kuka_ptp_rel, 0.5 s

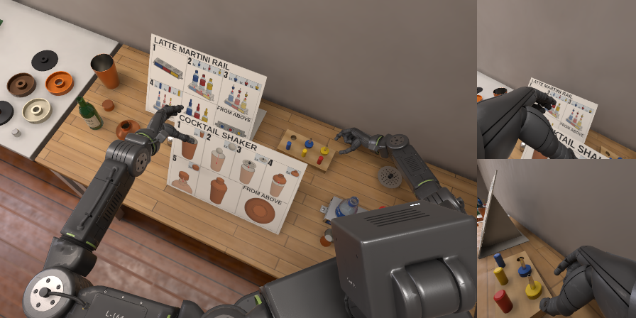R joints 15 33 -14 47 109 -42 -35, 521 -345 67, 12 70 -71, 98 -18 0, 26, tips 12 12 105, 13 66 105, 5 36 62, -8 34 55, -18 33 50. L joints 72 60 -79 102 88 -28 55, 578 151 410, 1 -77 -64, -100 -1 0, 81, tips 13 10 103, 18 -89 104, 3 -90 105, -11 -90 102, -23 -88 86. Torso joints 921. Base. Camera 78 190 1243, 40 -14 -91, -35 -94 0

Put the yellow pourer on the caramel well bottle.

R: PTP_REL {A1 3.15, A2 -5.14, A3 1.26, A4 -7.63, A5 1.30, A6 -1.28, A7 -5.94}
R: GRIP(26.3)
